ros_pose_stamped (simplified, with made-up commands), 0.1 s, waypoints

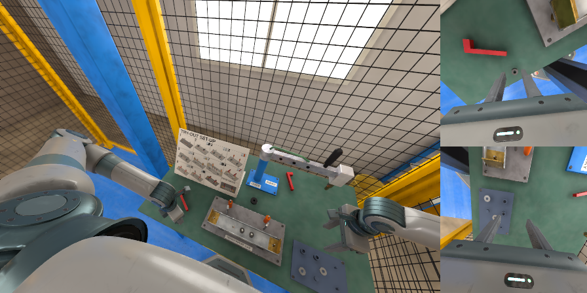R 407 -303 1012, 0 1 -100, 100 -1 0, 72. L 261 311 908, 0 0 -100, -40 -92 0, 44. Base. Camera 128 31 1668, 63 26 -73, 39 -92 0
right_pose: {position: {x: 0.4070, y: -0.3034, z: 1.0124}, orientation: {x: -0.711, y: -0.703, z: -0.001, w: 0.002}}
right_gripper: {position: 0.0717}
left_pose: {position: {x: 0.2608, y: 0.3112, z: 0.9085}, orientation: {x: -0.979, y: 0.202, z: 0.002, w: 0.001}}
left_gripper: {position: 0.0438}
base: {forward: 0.0000, left: 0.0000, turn_left: 0.000}

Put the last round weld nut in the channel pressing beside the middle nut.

right_pose: {position: {x: 0.4078, y: -0.3034, z: 1.0119}, orientation: {x: -0.711, y: -0.703, z: -0.004, w: 0.006}}
left_pose: {position: {x: 0.2550, y: 0.3120, z: 0.9011}, orientation: {x: -0.980, y: 0.201, z: 0.008, w: 0.000}}
base: {forward: -0.0004, left: 0.0001, turn_left: 0.000}
